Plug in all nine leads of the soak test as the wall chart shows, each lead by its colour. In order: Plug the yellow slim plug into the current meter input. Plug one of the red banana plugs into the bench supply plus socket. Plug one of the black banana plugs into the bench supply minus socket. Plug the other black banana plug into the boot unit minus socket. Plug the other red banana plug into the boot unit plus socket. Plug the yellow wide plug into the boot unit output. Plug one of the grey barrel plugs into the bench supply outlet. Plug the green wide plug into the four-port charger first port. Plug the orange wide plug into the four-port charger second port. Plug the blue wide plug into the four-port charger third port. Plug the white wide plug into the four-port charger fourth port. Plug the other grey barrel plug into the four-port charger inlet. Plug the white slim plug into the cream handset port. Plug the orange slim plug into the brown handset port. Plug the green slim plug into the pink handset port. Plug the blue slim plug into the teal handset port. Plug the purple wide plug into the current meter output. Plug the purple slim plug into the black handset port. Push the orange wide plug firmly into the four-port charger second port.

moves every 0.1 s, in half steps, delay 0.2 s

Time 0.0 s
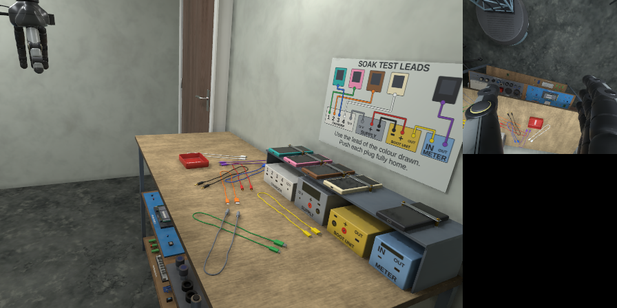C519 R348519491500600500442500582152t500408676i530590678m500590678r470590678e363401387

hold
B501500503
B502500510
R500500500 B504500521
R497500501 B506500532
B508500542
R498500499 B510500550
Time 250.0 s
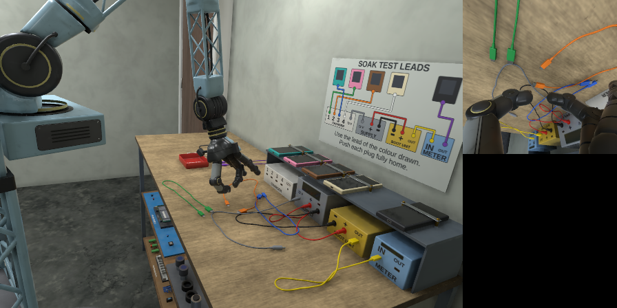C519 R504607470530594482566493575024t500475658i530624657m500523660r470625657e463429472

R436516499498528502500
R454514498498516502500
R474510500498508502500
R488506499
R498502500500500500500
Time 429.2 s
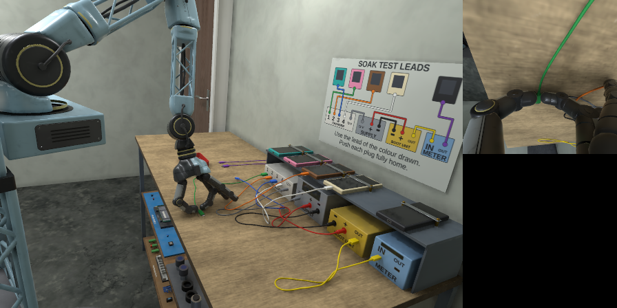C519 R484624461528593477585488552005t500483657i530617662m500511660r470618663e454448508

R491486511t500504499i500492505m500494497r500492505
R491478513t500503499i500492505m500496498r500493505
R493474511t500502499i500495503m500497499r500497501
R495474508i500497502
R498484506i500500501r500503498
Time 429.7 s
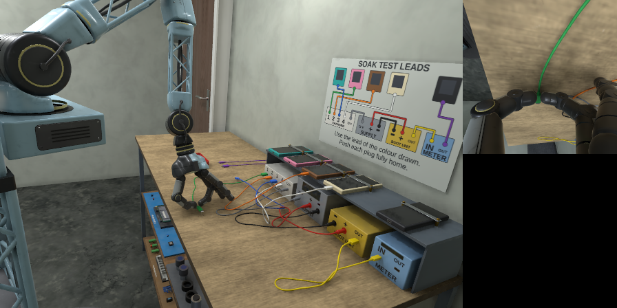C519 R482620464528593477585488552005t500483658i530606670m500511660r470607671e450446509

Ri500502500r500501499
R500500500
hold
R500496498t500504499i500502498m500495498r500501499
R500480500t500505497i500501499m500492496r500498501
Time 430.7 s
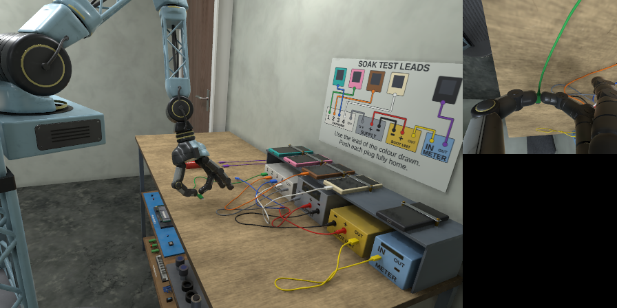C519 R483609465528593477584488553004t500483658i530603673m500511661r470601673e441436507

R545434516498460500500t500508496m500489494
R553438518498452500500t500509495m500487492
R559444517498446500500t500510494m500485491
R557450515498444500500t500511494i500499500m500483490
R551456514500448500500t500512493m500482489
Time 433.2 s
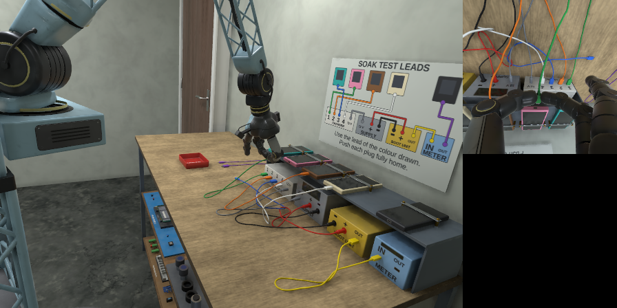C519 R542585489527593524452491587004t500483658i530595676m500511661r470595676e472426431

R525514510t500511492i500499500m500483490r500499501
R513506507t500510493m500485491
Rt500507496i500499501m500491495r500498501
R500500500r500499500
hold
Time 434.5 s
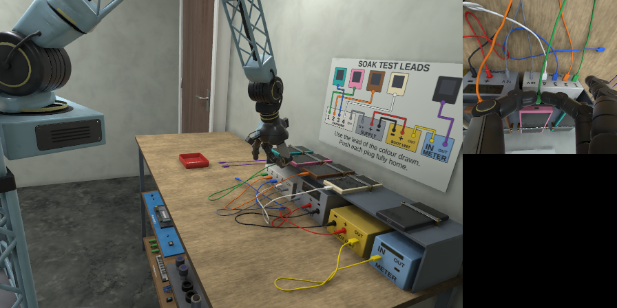C519 R548589492527593524453491588004t500484658i530594676m500511661r470594677e477430432

R512494503
R512496503
R510498503
R508502505
R506502504
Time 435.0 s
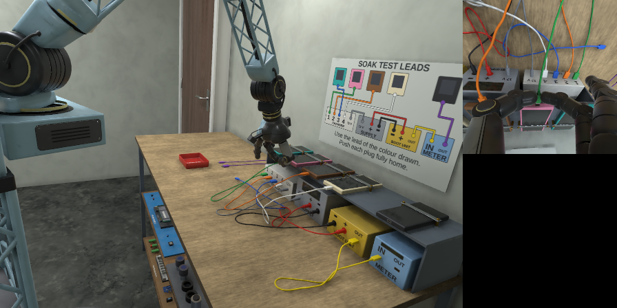C519 R550588492527593524453491588004t500484658i530594676m500511661r470594677e477431431

hold
R500500500
hold
hold
hold
hold
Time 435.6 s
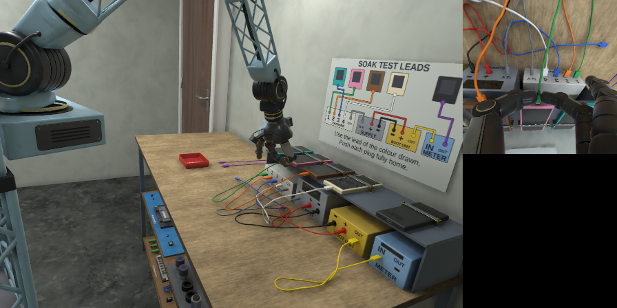C519 R551588493527593524453491588004t500484658i530594676m500511661r470594677e478432432

hold
Rt500508494m500489494
R502500502
R504502502
R504502502
R504502502
R504500502
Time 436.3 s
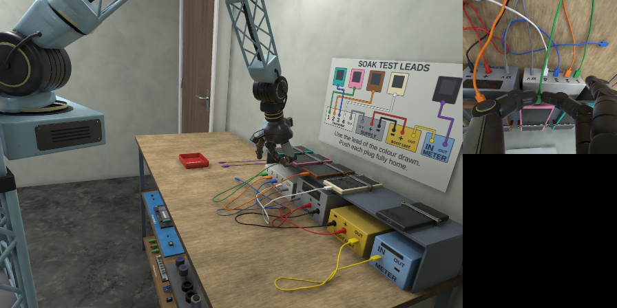C519 R552589493527593524453491588004t500484658i530594676m500511661r470594677e479432432

R506500502
R508498503t500507496m500487492
Rt500508495m500486491
Rt500509495m500483490
Rt500511494m500481488
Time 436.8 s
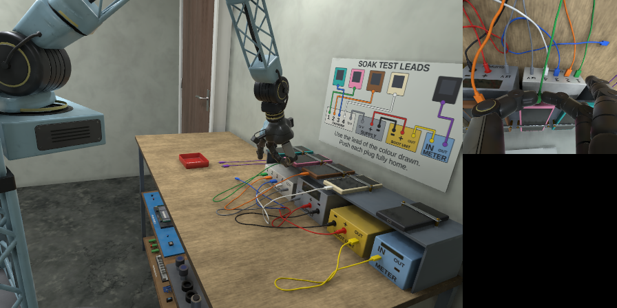C519 R552589494527593524453491588004t500484657i530594676m500512662r470594677e479433432

Rt500512493m500478486
Rt500514491m500475482
Rt500515491m500474481
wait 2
R502500500
R498498498
hold
R496498498t500513492i500499501m500475482
R496498498t500510494i500497501m500480486r500498501
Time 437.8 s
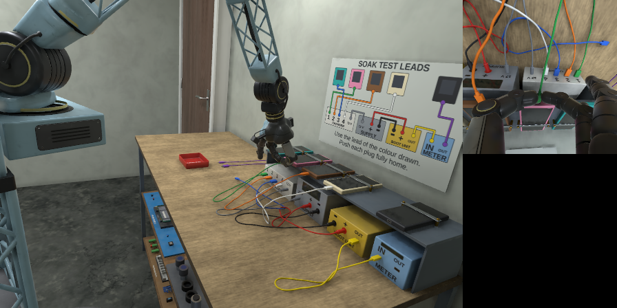C519 R552589494527593524452491588004t500485657i530594676m500512662r470594677e479433432

Rt500507497i500496502m500485491r500496501
Rt500506497i500498501m500486491r500498500
Ri500501500r500501499
Rt500507496i500502499r500503499
hold
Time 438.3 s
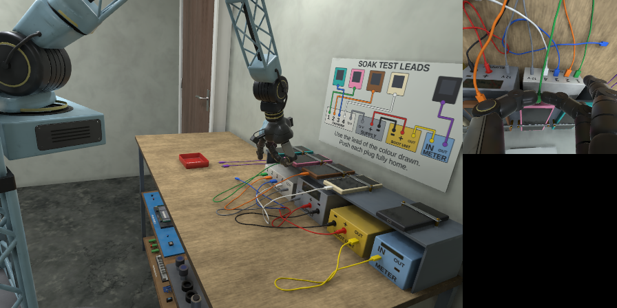C519 R552588493527593524453491588004t500484658i530592678m500511662r470591677e478432432

hold
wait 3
R500500502t500507496i500501500m500489493
R502500502t500506496m500490494
R504500502r500501500
Rm500491494
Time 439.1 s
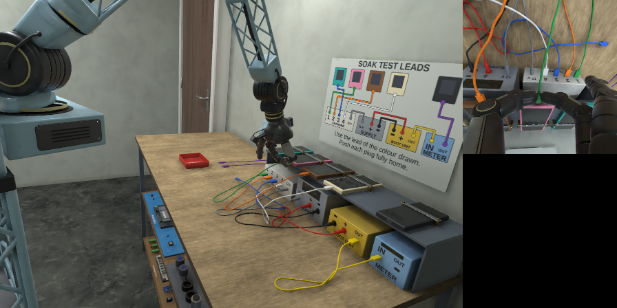C519 R552588494527593524453491588004t500484658i530594676m500511661r470594677e479432432

R504500500t500505497
R504500500m500491495
hold
Rt500507496m500489494
Rt500508495m500488493
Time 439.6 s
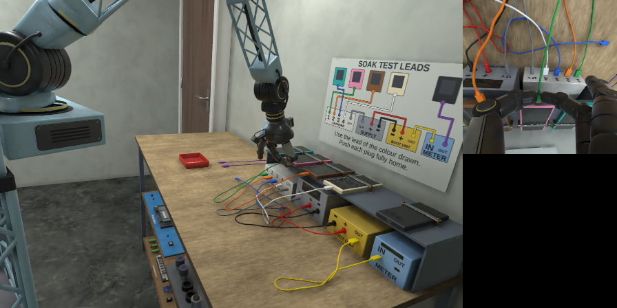C519 R552589494527593524453491588004t500484659i530594677m500511661r470595676e479433432

Rt500509494m500486491
Rt500510494m500484491
Rm500484490
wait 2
Rt500513492m500480488
R504498500500500498500t500513491m500479487
R506500502t500514491
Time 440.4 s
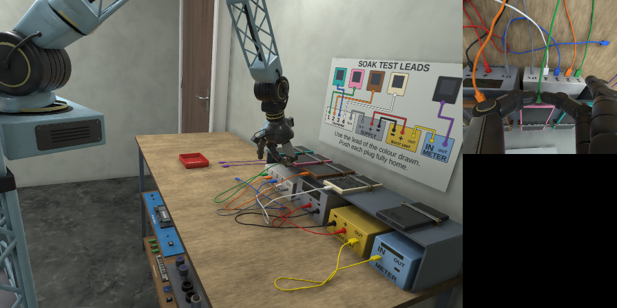C519 R552589494527593524453491588004t500484659i530594677m500511661r470595676e479433432

R508500503
R508500503
R508498503
hold
R506500504
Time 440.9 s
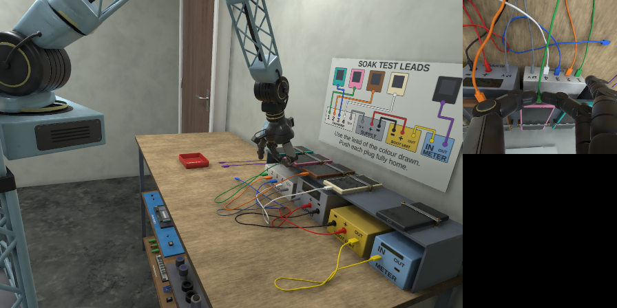C519 R553589494528593524452491588004t500484659i530594677m500511661r470595676e479433432

hold
R504500504
R504500504
hold
hold
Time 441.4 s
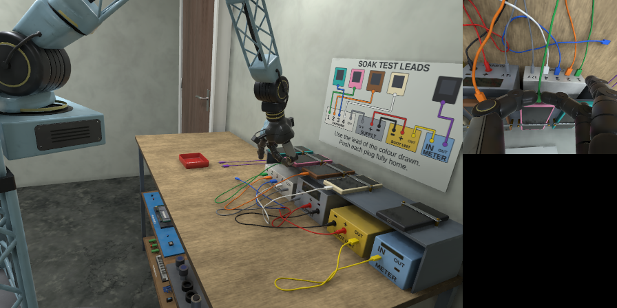C519 R553588494528593524453491588004t500484659i530594677m500511661r470595676e479433432

R504500504
Rt500507496m500490495
R502500502t500499500m500499500
R502500500m500501500
R500500496t500499500
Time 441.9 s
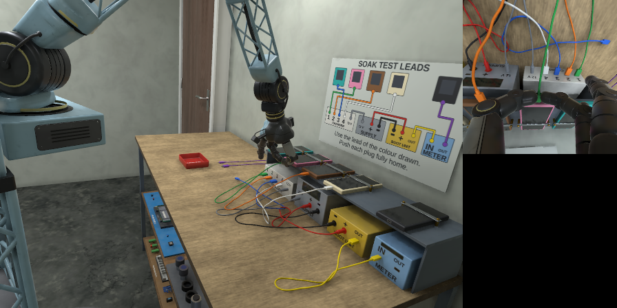C519 R553588494528593524453491588004t500483659i530594677m500511661r470595676e479432433

R494504496504496504500t500498500m500502500
R490504497505492510500t500497500i500502499m500503500r500502499
R492508497507492513500t500495500i500513493m500507500r500512493
R496508500507492511500t500493499i500517491m500509499r500517491
R498506502505494506500t500495499i500516490r500519488
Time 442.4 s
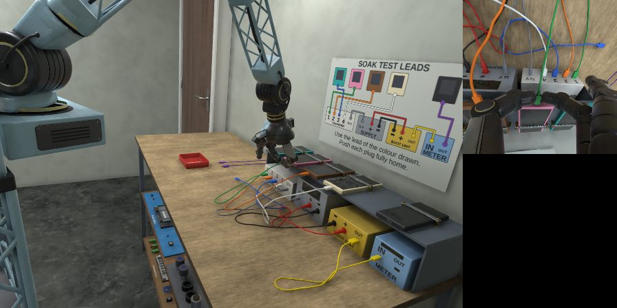C519 R552589494523593527450487586009t500481659i530596676m500513661r470596676e481435426

Rt500498500i500516489r500516489
Ri500513490r500512491
Ri500509492r500508494
Ri500505496
Rr500502498
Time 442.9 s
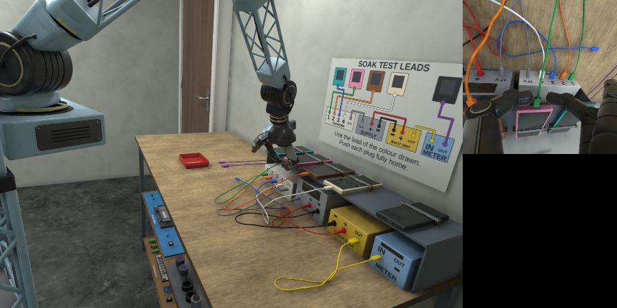C519 R551590494518593530448483584022t500476658i530621660m500522660r470622659e484440417

R498500500
hold
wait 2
R500502500t500504500m500497500
R498504500t500505500m500495500
R498504502t500505500m500495500
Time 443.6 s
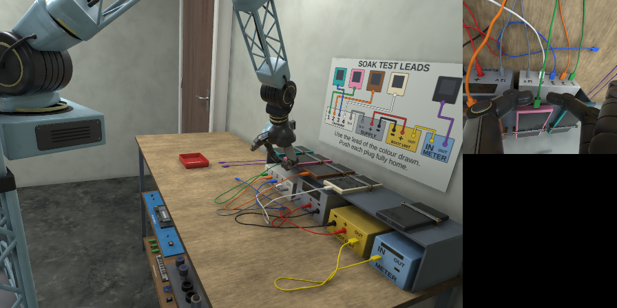C519 R551590494518593531448483584022t500476658i530625657m500522660r470624657e484440417

R498504502t500504500m500495500
R500502500t500503500m500495500
Rt500504500m500495500
Rt500504499m500495500
R502500502500500502500t500504499m500495500
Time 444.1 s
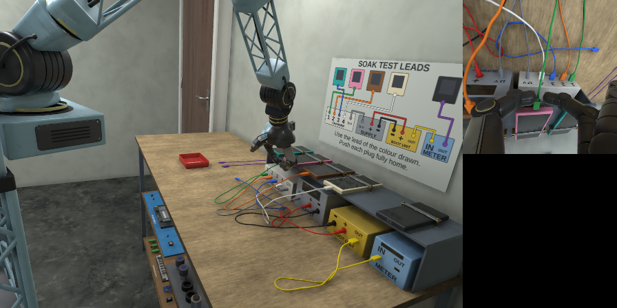C519 R551591494518593531448483584009t500482658i530625657m500515660r470624657e484440417

R502498502498500504500t500504499m500495500
R502496502498500506500t500499500m500499500
R504496504t500503498i500499501m500495497r500498501
R508498505t500506496i500495504m500490494r500493506
R510500505t500508496i500492507m500488493r500493506
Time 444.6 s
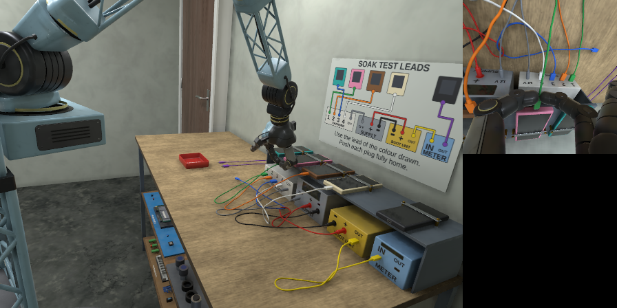C519 R551591494516594530448483584001t500485658i530625657m500510661r470624657e485441417

R510500505i500493506r500492506
R511498507i500492506r500492506
R513498509i500491506r500492506
R515498509i500493505r500492505
R511500509i500492505r500492505
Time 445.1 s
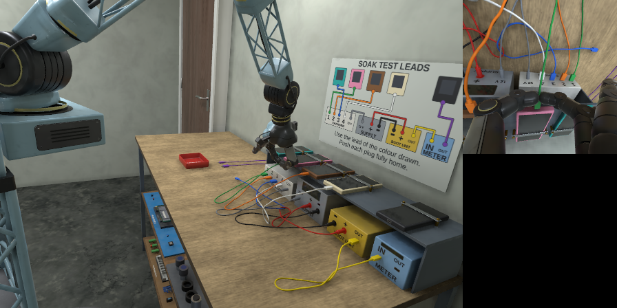C519 R552591494515594529449482584000t500486657i530616665m500508659r470614665e485442417

R511498507i500492505r500492505
Ri500494503r500492505
Ri500495502
Ri500496502
Ri500495502r500499500
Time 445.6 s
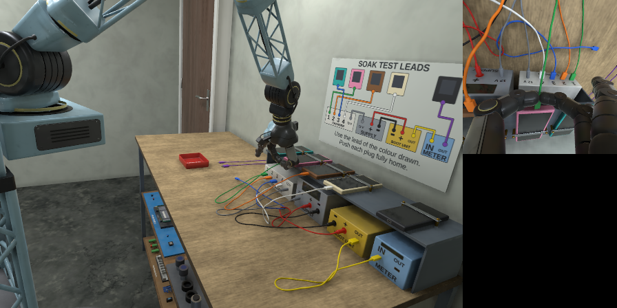C519 R552591494515594529449482584000t500487657i530602673m500508659r470601674e486442417

R511498509i500495502
R513500511
Ri500498501r500497501
R513498511
hold
hold
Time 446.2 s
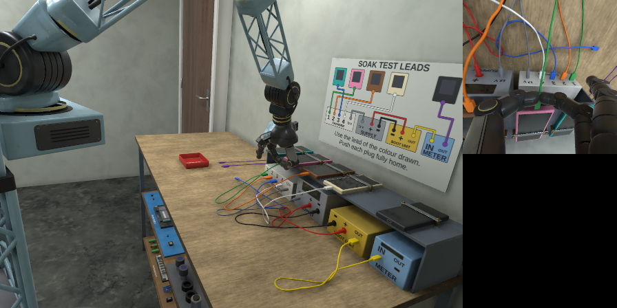C519 R552591494515594529449482584000t500487657i530595676m500508659r470597675e486442417

R509498509t500506497r500499500
R508498505t500503498i500507496m500495496r500507497
R504500502t500496500i500517491m500504499r500517491
R502500500498498500500t500491501i500522487m500511500r500525484
Rt500491502i500519487m500511501r500520486
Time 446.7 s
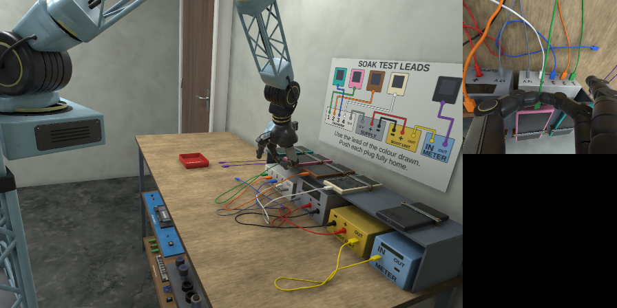C519 R552591494516594529449482584000t500487657i530596675m500509659r470597675e486442417

R496496500t500492501i500514489r500513490
R486484495t500497500
R473470490r500502498
R445472487
R417480483
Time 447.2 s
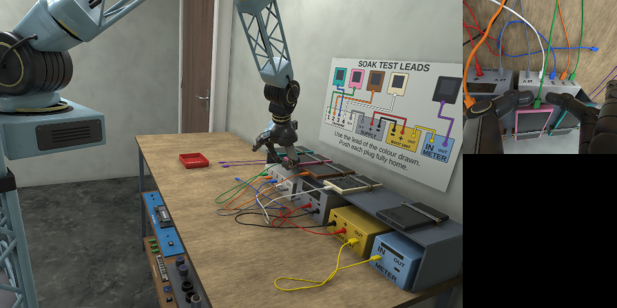C519 R552590494516594529448483584019t500477658i530623658m500520660r470624658e485440417

R401494488r500503497
R400502498500498500500
R419506511500492500500
R440504521500482500500
R455502534498468500500
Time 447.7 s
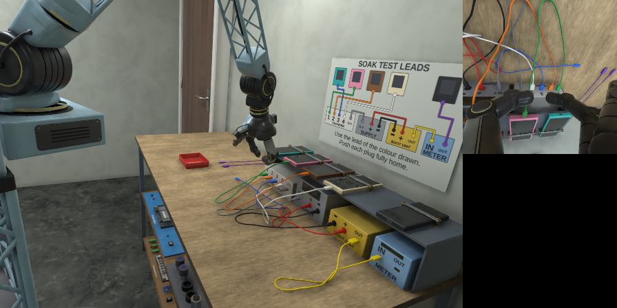C519 R531586491516594529448483584020t500477658i530624657m500520660r470622659e474428419

R460504545498458498500
R466504551498450498500
R472502554498444496500
R480506553500442496500
R486512551500442496500
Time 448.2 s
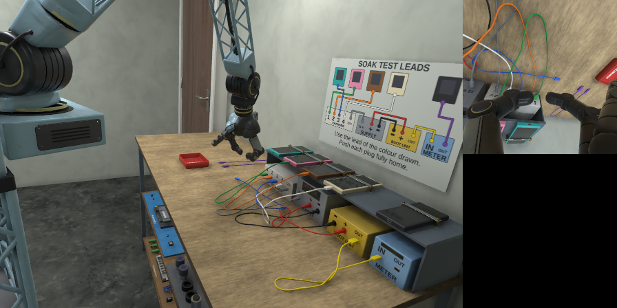C519 R517587502508595532422486560020t500477658i530625657m500520660r470622659e477431418

R490518547500442496500
R494524546502442496500
R501532542502442496500
R507538539502444496500
R511544535502444496500
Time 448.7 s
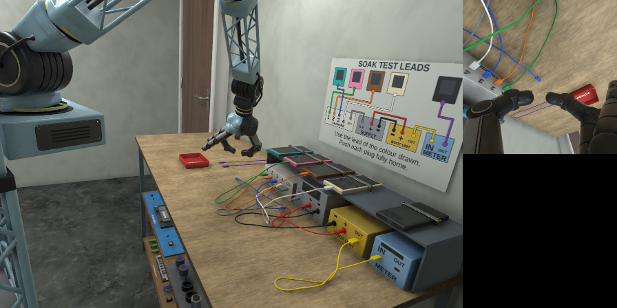C519 R514590514496594532402490517020t500477658i530625657m500520660r470622659e487445412

R516550529504444496500
R520554526504448496500
R520554526504454496500
R518546524502464496500
R514538519502476498500
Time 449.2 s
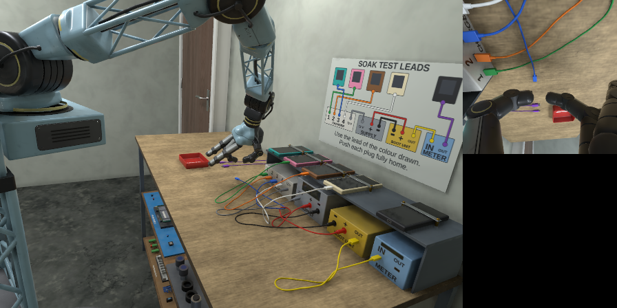C519 R517602522482594529406493466020t500477658i530625657m500520660r470622659e501471411

R509522511
R502510504500498498500
R500500502500500498500
hold
hold
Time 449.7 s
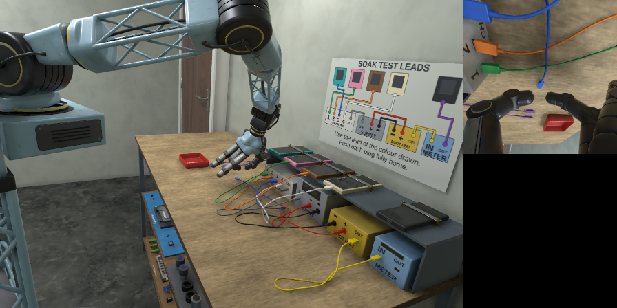C519 R520610526478594527415495448020t500477658i530625657m500520660r470622659e505483415

hold
hold
hold
hold
R494510504500506500500
R487522507500514502500
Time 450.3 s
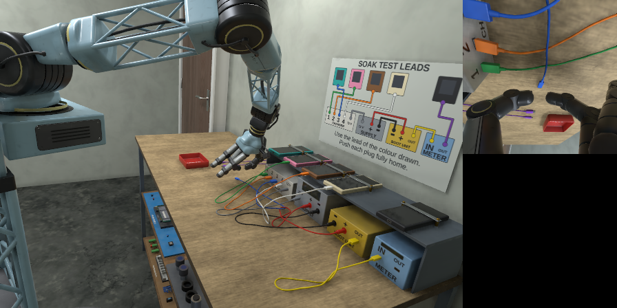C519 R520610526478594527415495448020t500477658i530625657m500520660r470622659e505483414

R483530509498522502500
R483534509498524502500
R485532507500520502500
R490532503500514500500
R496530502500508500500
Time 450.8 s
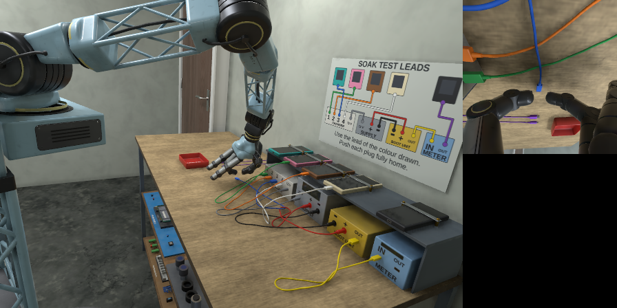C519 R516618528481594529407493463020t500477658i530625657m500520660r470622659e505483419

R496526502e506520504
R498520502
R500516500
hold
R498506500t500500501
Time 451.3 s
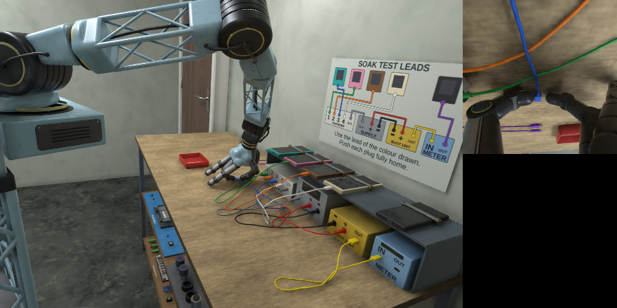C519 R516624529483594530406493467019t500478657i530625657m500520660r470622659e506486421

hold
Rt500500502
hold
hold
Rt500499502
hold
Rt500499503
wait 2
R498500502478496494500t500502501m500497500r500502498e498490544
R500492504459492487500t500504500m500495500e498484578
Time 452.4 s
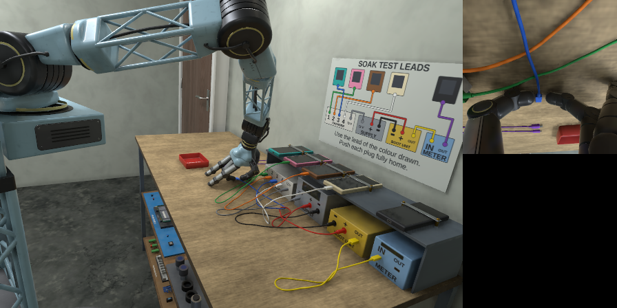C519 R516624529483594530406494467019t500478657i530625657m500520660r470622659e506485421

R501492508467494489500t500504500e497488562
Rt500504499m500495500r500503497e498494528
Rt500504500m500495500
R500498500m500495500
Rt500504500m500495500
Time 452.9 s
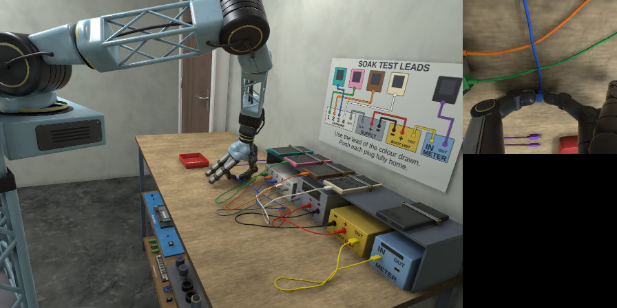C519 R516623529488599511407493464010t500482658i530625657m500515660r470621660e506483431

Rt500499500m500499500
Rt500505496i500497502m500491494r500502498
Rt500510493i500494505m500482488r500498501
Rt500515490i500493506m500476484r500495504
Ri500492506m500477484r500494505
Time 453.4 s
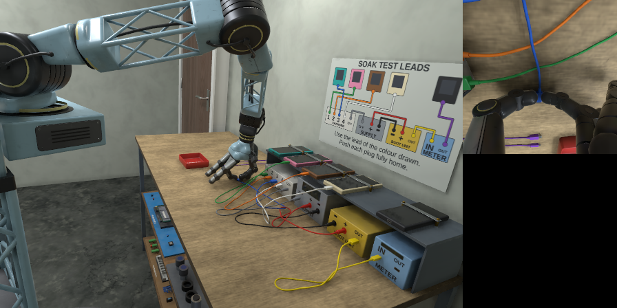C519 R516622529488599511407493464004t500484658i530622659m500512660r470620661e505483432

R500496500t500517489i500492506m500475483r500495503
R498492500i500492506m500476484r500496502e495482510
R500484500i500492505r500496502e493476509
R500476500i500492505r500492505e494478502
R500474498i500492505r500492505e495482494
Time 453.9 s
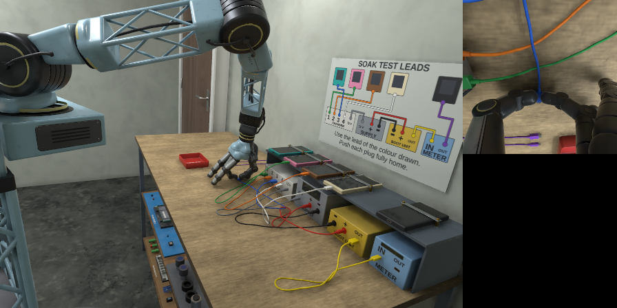C519 R516621529489599511407493464004t500484659i530611668m500511660r470609669e505480433

R500474498i500492505r500492504e495482494
R498484502e498494496
Rr500497501e500500498
R500500500i500499500r500496502
hold
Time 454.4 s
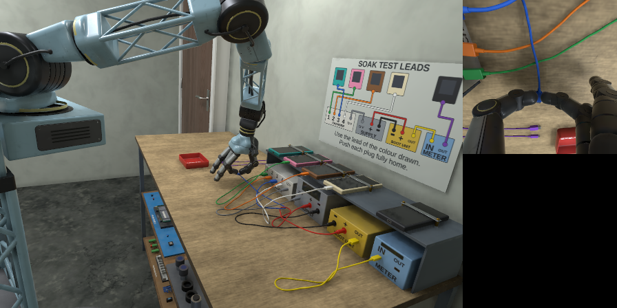C519 R516616529489599511407493464004t500484659i530600674m500511660r470599674e504477432

R498498502t500516489i500499500m500477485r500497501
R491492515t500515490i500497501m500478486
R481482531500502500500m500479487r500499500
R475476538500510498500t500514490i500497501m500480487
R477474536502520498500m500480488
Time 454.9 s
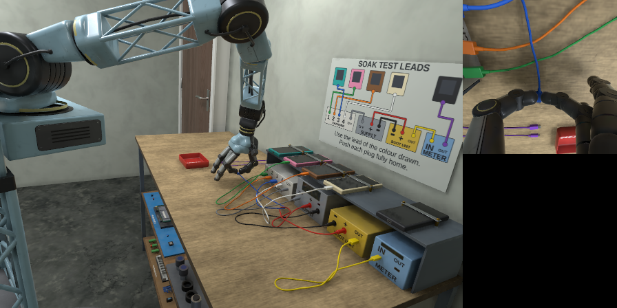C519 R515615530488599511407493465004t500484659i530597675m500511660r470595676e503476434

R479466532504532500500t500514491e485462517
R482458527506542500500m500481488e481454510
R491450511506552498500e472434504
R502448494506556498500
R512452479506558496500
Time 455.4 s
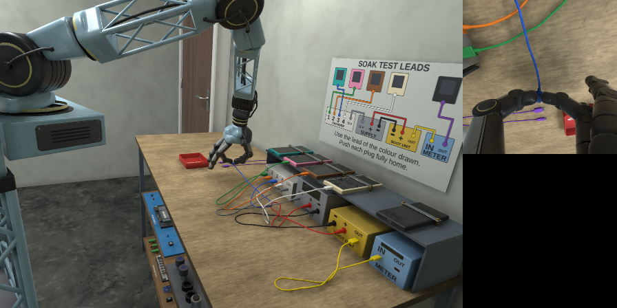C519 R510607539492598515401494486004t500484659i530594676m500511660r470594676e500467438

R518462471506558496500
R519468469506558496500
R521472466506558496500
R523472464504558494500
R525472464504556494500
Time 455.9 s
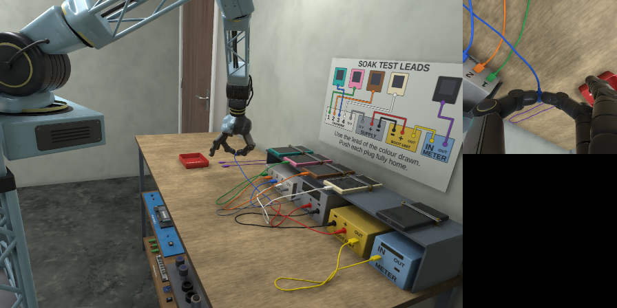C519 R513596534505597522407496538004t500484659i530594676m500511660r470594676e489447440

R525470462503558492500
R527470458501558492500e433442555
R529470460500550494500e444454542
R534474457500542496500e458468529
R537478459500530496500t500513491m500482489e475480508
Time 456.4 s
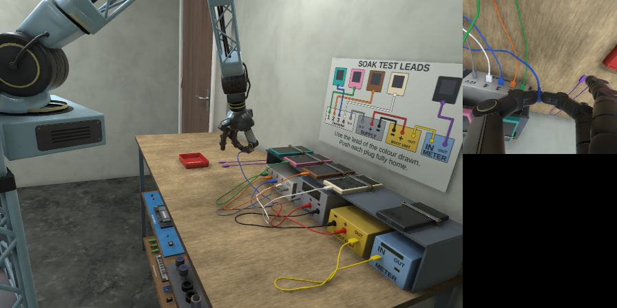C519 R520589524522596519439498579004t500484659i530594676m500511660r470594676e472429452

R539484467498518496500e497494492
R547504486498508498500
R552524506
R545528518
R533518515
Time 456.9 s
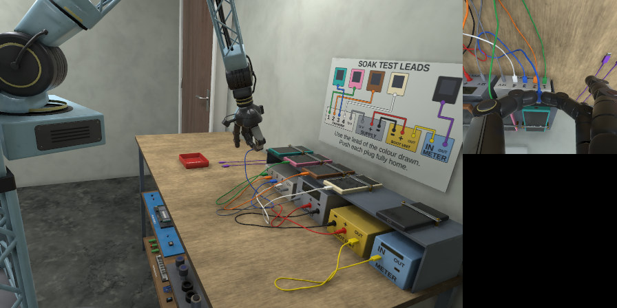C519 R530584515528595514460499592004t500484659i530594676m500511660r470594676e468425453

R517506507
hold
R502500500
hold
hold
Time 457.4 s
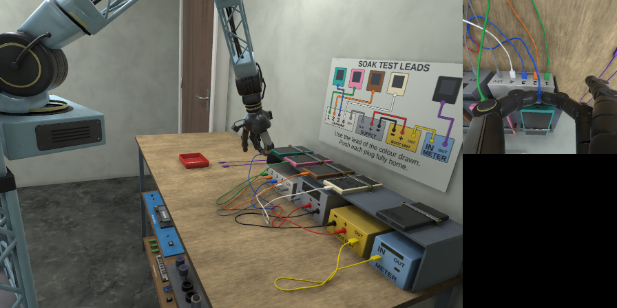C519 R538589518528595513460499592004t500484659i530594676m500511660r470594676e474432453

hold
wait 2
R500500500500502500500
hold
hold
R506494502
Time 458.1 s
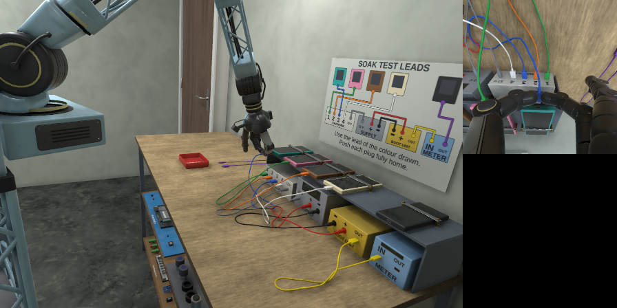C519 R538589518528595513461499592004t500484659i530594676m500511660r470594676e474432454

R512492503
R514496503
R512502503
R508502505
hold
